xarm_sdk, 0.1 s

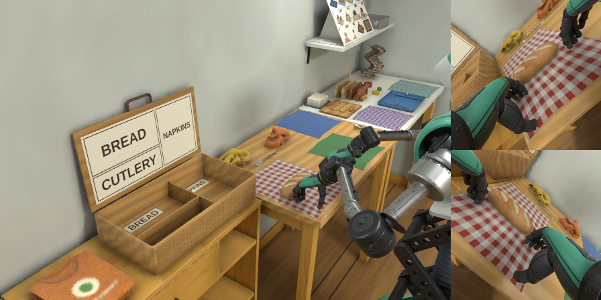R 451 -52 836, 1 2 -100, 99 16 2, 65, tips 15 7 125, 21 88 125, 4 87 125, -12 87 122, -27 88 109. L 449 139 829, 0 0 -100, -99 17 0, 59, tips 15 -10 124, 21 -84 126, 4 -84 125, -12 -85 122, -27 -87 109. Base. Camera -87 1342 1712, 54 -70 -46, -80 -61 0
right.set_servo_cartesian([450.9, -52.4, 835.6, 179.1, -0.7, 99.3])
right.set_gripper_position(578)
right.move_thumb(14.7, 6.9, 124.7)
right.move_index(20.9, 87.8, 125.0)
right.move_middle(4.0, 86.5, 125.3)
right.move_ring(-12.4, 86.8, 121.6)
right.move_little(-27.3, 88.5, 109.2)
left.set_servo_cartesian([448.7, 138.5, 829.3, 180.0, 0.2, -99.6])
left.set_gripper_position(526)
left.move_thumb(15.2, -9.8, 124.4)
left.move_index(20.9, -83.9, 125.7)
left.move_middle(4.1, -84.4, 125.3)
left.move_ring(-12.4, -85.0, 121.6)
left.move_little(-27.3, -86.9, 108.9)
base.move(0.0, 0.0, 0.0)

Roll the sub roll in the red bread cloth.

right.set_servo_cartesian([450.8, -53.8, 831.2, 179.0, -0.7, 99.3])
right.set_gripper_position(568)
right.move_thumb(14.7, 5.9, 124.7)
right.move_index(20.9, 85.8, 125.0)
right.move_middle(4.2, 84.7, 125.3)
right.move_ring(-12.5, 85.0, 121.6)
right.move_little(-27.3, 87.2, 108.8)
left.set_servo_cartesian([449.7, 139.1, 827.0, 180.0, 0.2, -99.6])
left.set_gripper_position(527)
left.move_thumb(14.9, -9.3, 124.4)
left.move_index(20.9, -84.7, 125.7)
left.move_middle(4.1, -84.8, 125.3)
left.move_ring(-12.4, -84.8, 121.6)
base.move(0.0, -0.1, 0.0)
